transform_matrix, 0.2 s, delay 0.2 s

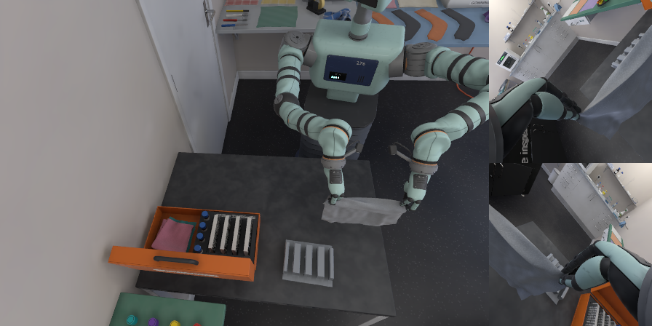R 658 29 242, 0 0 -100, 96 27 0, 0, tips 13 31 105, 18 41 105, 4 41 105. L 615 228 236, 0 0 -100, -99 -12 0, 0, tips 10 -36 105, 18 -40 105, 3 -44 106. Base. Camera 1118 -35 1010, -54 -25 -80, -32 94 -8
right matrix: -0.270 0.963 -0.003 0.658 0.963 0.270 0.001 0.029 0.002 -0.003 -1.000 0.242; gripper: 0.000; thumb: 0.013 0.031 0.105; index: 0.018 0.041 0.105; middle: 0.004 0.041 0.105
left matrix: 0.124 -0.992 -0.001 0.615 -0.992 -0.124 0.002 0.228 -0.002 0.001 -1.000 0.236; gripper: 0.000; thumb: 0.010 -0.036 0.105; index: 0.018 -0.040 0.105; middle: 0.003 -0.044 0.106
base: 0.000 0.000 0.000

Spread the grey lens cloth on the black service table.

right matrix: -0.267 0.964 -0.001 0.667 0.964 0.267 0.001 0.009 0.001 -0.001 -1.000 0.202; thumb: 0.015 0.053 0.096; index: 0.016 0.028 0.099; middle: 0.004 0.035 0.101
left matrix: 0.124 -0.992 0.001 0.623 -0.992 -0.124 0.000 0.209 0.000 -0.001 -1.000 0.186; thumb: 0.016 -0.062 0.094; index: 0.016 -0.026 0.099; middle: 0.004 -0.036 0.102
